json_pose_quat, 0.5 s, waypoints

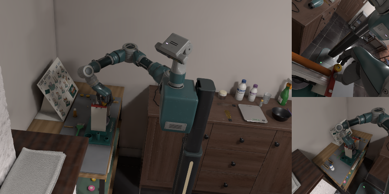R 422 -174 259, -1 0 -100, -100 7 1, 30, tips 15 24 125, 24 69 125, 6 69 125, -10 41 66, -22 39 60. Base. Camera 210 1233 1194, -1 -85 -52, -99 -5 10
{"arm": {"position": [0.422, -0.174, 0.259], "rotation": [0.002, 0.682, -0.731, -0.004], "gripper": 0.030, "thumb": [0.015, 0.024, 0.125], "index": [0.024, 0.069, 0.125], "middle": [0.006, 0.069, 0.125], "ring": [-0.010, 0.041, 0.066], "little": [-0.022, 0.039, 0.060]}, "base": [0.000, 0.000, 0.000]}

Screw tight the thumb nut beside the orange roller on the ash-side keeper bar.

{"arm": {"position": [0.420, -0.174, 0.260], "rotation": [0.005, 0.924, -0.382, 0.001], "ring": [-0.010, 0.041, 0.065], "little": [-0.021, 0.039, 0.059]}}
